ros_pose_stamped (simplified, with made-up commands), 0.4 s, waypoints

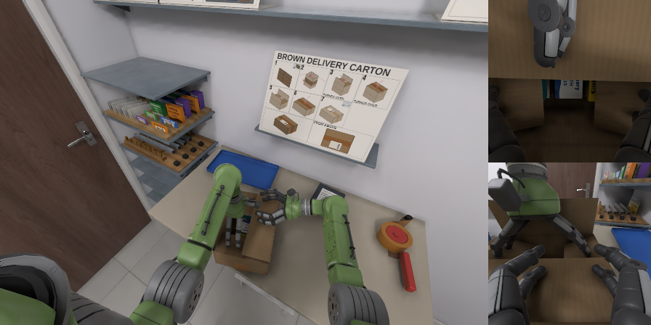R 565 28 140, 6 95 -30, 100 -6 0, 75, tips 18 -45 147, 18 45 147, -18 44 147, -18 -48 146. L 507 100 95, -1 -17 -99, -100 7 -1, 126, tips 19 100 128, 18 -102 129, -18 -102 129, -18 102 128. Base. Camera 110 14 786, 72 14 -68, 19 -98 0
right_pose: {position: {x: 0.5649, y: 0.0280, z: 0.1402}, orientation: {x: -0.588, y: -0.552, z: -0.432, w: 0.404}}
right_gripper: {position: 0.0747}
right_thumb: {thumb_x: 0.0183, thumb_y: -0.0452, thumb_z: 0.1468}
right_index: {index_x: 0.0184, index_y: 0.0455, index_z: 0.1469}
right_middle: {middle_x: -0.0184, middle_y: 0.0444, middle_z: 0.1466}
right_ring: {ring_x: -0.0184, ring_y: -0.0483, ring_z: 0.1463}
left_pose: {position: {x: 0.5068, y: 0.0995, z: 0.0953}, orientation: {x: 0.679, y: -0.729, z: 0.060, w: 0.060}}
left_gripper: {position: 0.1261}
left_thumb: {thumb_x: 0.0187, thumb_y: 0.0997, thumb_z: 0.1276}
left_index: {index_x: 0.0184, index_y: -0.1019, index_z: 0.1288}
left_middle: {middle_x: -0.0184, middle_y: -0.1022, middle_z: 0.1286}
left_ring: {ring_x: -0.0184, ring_y: 0.1024, ring_z: 0.1284}
base: {forward: 0.0000, left: 0.0000, turn_left: 0.000}

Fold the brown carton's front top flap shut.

right_pose: {position: {x: 0.5663, y: 0.0278, z: 0.1335}, orientation: {x: -0.591, y: -0.552, z: -0.429, w: 0.403}}
right_gripper: {position: 0.0753}
right_thumb: {thumb_x: 0.0183, thumb_y: -0.0458, thumb_z: 0.1467}
right_index: {index_x: 0.0184, index_y: 0.0458, index_z: 0.1469}
right_middle: {middle_x: -0.0184, middle_y: 0.0512, middle_z: 0.1466}
right_ring: {ring_x: -0.0184, ring_y: -0.0413, ring_z: 0.1463}
left_pose: {position: {x: 0.5065, y: 0.1000, z: 0.1643}, orientation: {x: 0.670, y: -0.731, z: 0.120, w: 0.044}}
left_gripper: {position: 0.1260}
left_thumb: {thumb_x: 0.0187, thumb_y: 0.0816, thumb_z: 0.1423}
left_index: {index_x: 0.0184, index_y: -0.0842, index_z: 0.1412}
left_middle: {middle_x: -0.0184, middle_y: -0.0834, middle_z: 0.1410}
left_ring: {ring_x: -0.0184, ring_y: 0.0832, ring_z: 0.1419}
base: {forward: 0.0001, left: 0.0000, turn_left: 0.000}
